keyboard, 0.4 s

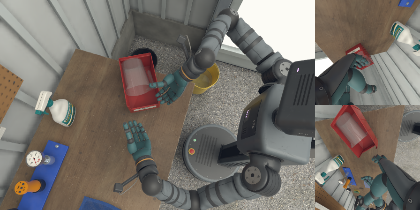R -14 731 261, -87 17 -46, 14 99 10, 96, tips 15 -36 106, 21 130 107, 4 130 108, -13 131 105, -31 125 83. L -101 762 150, -38 -20 90, 3 -98 -21, 76, tips 14 -2 124, 21 -92 126, 4 -92 125, -12 -93 122, -28 -94 107. Camera 1021, 1 96 29, 100 -1 0

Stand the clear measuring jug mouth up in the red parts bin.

R> a6 f14 w7 e7 thumb 0 13 10 index 0 -12 10 middle 0 -13 10 ring 0 -13 11 little 3 -12 13 L> a1 r5 s36 z20 thumb 1 15 -1 index 0 -15 -2 middle 0 -16 0 ring 0 -14 -2 little 0 -7 -5
